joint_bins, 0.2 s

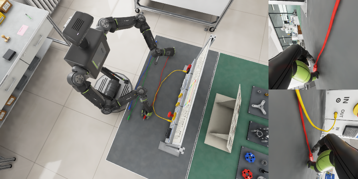R joints 38 18 -51 87 -22 -103 25, 538 -244 12, -8 -76 -65, 99 -13 3, 13, tips 13 26 125, 15 66 126, 6 43 74, -10 40 66, -21 39 59. L joints 58 48 -82 91 8 -83 41, 555 395 11, 1 76 -65, -100 -1 -2, 13, tips 13 -27 124, 15 -66 125, 7 -43 74, -10 -40 66, -21 -39 60. Torso joints 439. Base. Camera 605 -412 1290, -17 26 -95, 93 36 -7

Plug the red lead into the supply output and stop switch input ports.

128 129 128 130 128 127 127 11 128 130 127 128 126 128 128 128 128 128 128 128 128 128 128 128 129 128 129 128 128 128 19 128 128 128 129 130 128 128 128 128 128 128 128 128 128 128 128 128 128 128
